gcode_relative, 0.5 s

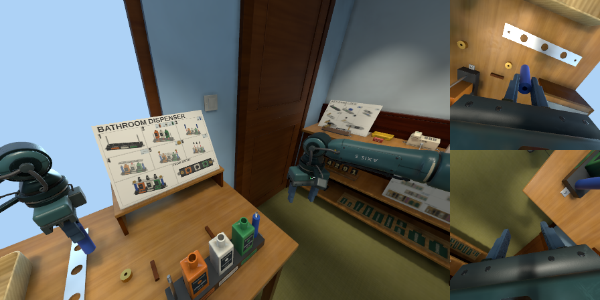R 483 -317 153, 0 -1 -100, 6 100 -1, 63. L 397 331 193, 1 -1 -100, 78 63 0, 23. Base. Camera 120 -10 545, 88 -9 -46, -11 -99 0

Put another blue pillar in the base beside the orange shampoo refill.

T2 G91 G1 X-42.7 Y-103.2 Z27.1 A0.0 B0.0 C0.0 S0.0
